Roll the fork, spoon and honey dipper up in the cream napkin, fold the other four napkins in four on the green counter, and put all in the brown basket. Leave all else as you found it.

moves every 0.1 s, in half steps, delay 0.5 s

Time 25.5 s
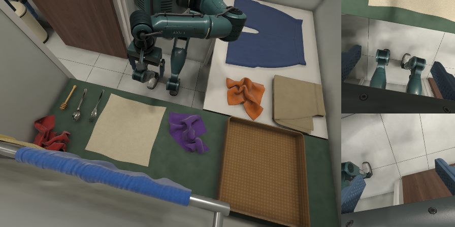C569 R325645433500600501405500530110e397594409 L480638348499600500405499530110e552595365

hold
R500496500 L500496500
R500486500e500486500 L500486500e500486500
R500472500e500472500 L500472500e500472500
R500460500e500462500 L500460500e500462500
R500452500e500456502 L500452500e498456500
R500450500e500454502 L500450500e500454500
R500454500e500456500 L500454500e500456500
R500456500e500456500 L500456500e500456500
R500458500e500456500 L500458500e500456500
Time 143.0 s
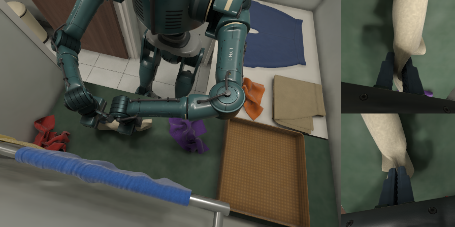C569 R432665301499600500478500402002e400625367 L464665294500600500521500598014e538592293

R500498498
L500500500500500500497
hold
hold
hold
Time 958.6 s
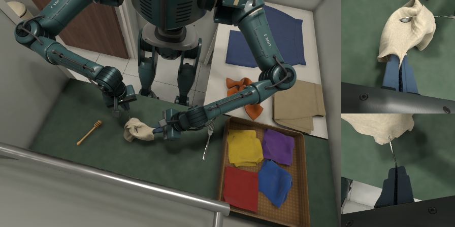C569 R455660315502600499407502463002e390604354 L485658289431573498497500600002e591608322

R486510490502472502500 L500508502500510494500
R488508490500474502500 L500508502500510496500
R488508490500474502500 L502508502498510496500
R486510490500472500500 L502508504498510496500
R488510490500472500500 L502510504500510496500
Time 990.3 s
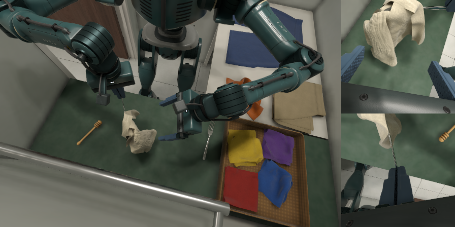C569 R462617308500600500403500476002e398577344 L494614286430571499499500600101e597591321

hold
hold
hold
hold
hold
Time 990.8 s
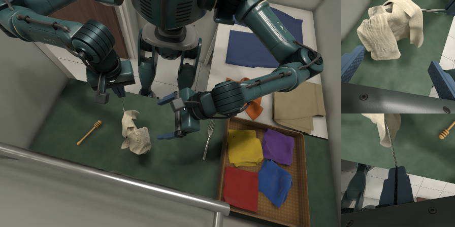C569 R462617309500600500403500477002e398577344 L493614286429571499498500600101e597592321

hold
hold
hold
hold
hold
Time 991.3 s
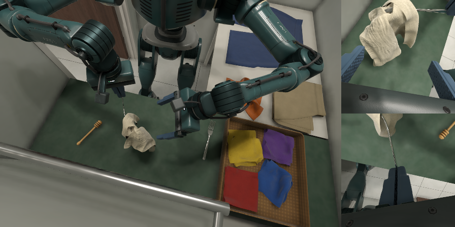C569 R462617309500600500403500477002e398577344 L493614286429571499499500600101e597592321

hold
hold
hold
hold
hold
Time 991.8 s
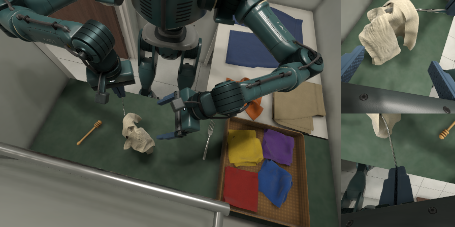C569 R462617309500600500403500477002e398577344 L493614286429571499499500600101e597592321

hold
hold
hold
hold
hold
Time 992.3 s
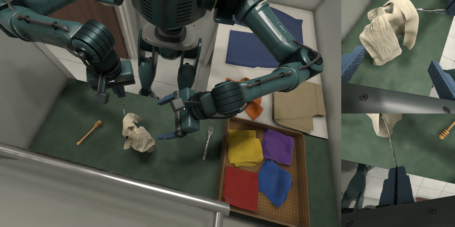C569 R462617309500600500403500477002e398577344 L493614286429571499499500600101e597592321

hold
L500510502500500502497
L500524506500500504500
L500538512500500506496
L500548516500500510491
L500554516500500510500
L500552516500500510496
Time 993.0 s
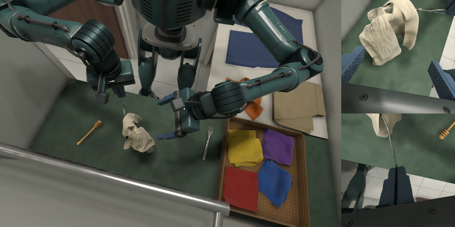C569 R462617309500600500403500477002e398577344 L493614286429571499499500600100e597592322

L500552516500500510500
L500550516500500510497
L500546514500500510500
L500540512500500508500
L500530510500500506500
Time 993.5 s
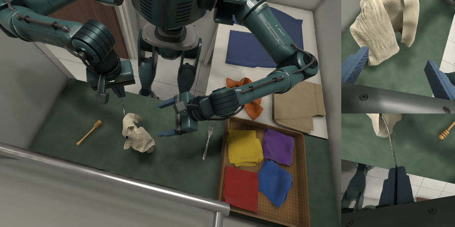C569 R462617309500600500403500477002e398577344 L493626290424565499499500600085e601600326

L500520506e506504506
L500510502
hold
hold
hold
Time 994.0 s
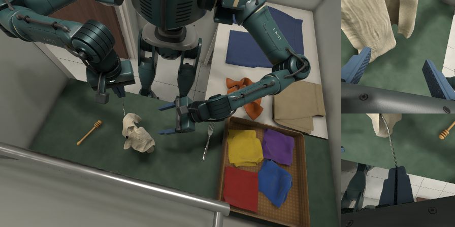C569 R462617309500600500403500477002e398577344 L493639293419558499498500600082e604607330

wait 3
L496498508500494500496
L492492518500486500491
L486488524500480500500
L482488528500476500495
L478490526500474500500
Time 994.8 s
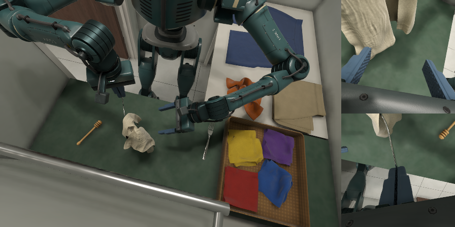C569 R462617309500600500403500477002e398577344 L493641294418558499498500600082e604607330

L476492520500472502495
L476494514500472502500
L474496510502472500495
L474498506502472500500
L474498504500470500497
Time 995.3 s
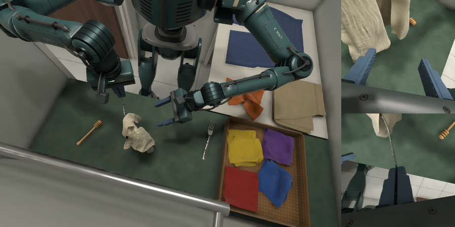C569 R462617309500600500403500477002e398577344 L489638300420558483480500598068e605606331

L474500500498470500500e452538488
L472506496498472500500e448534486
L472512492500474500500
L474518486500478500497
L478518486500484500500
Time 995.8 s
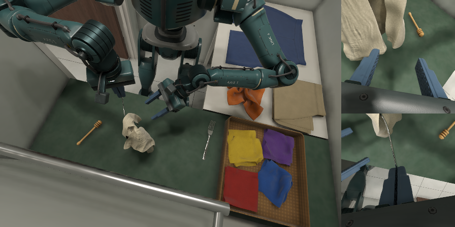C569 R462617309500600500403500477002e398577344 L482637303427558463455499589055e597615329

L486514488500490500500
L494506494500494500500
hold
hold
hold
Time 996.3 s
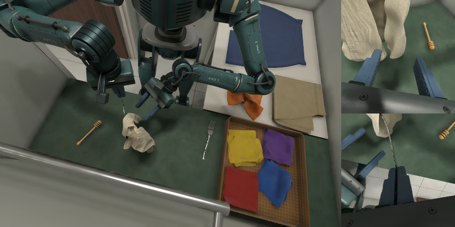C569 R462617309500600500403500477002e398577344 L475640300437557448436500577052e584624326

L494504496
L488508490
L484514484
L480516480500500500503
L480516480
L482512484
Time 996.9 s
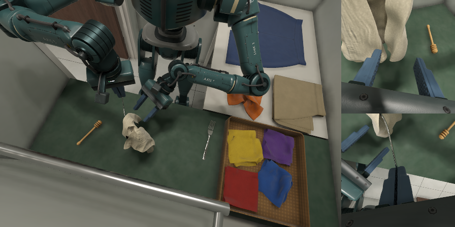C569 R462617309500600500403500477002e398577344 L474641299438557446434500575052e582625326

L488508488
L492506492
L496504494
hold
hold
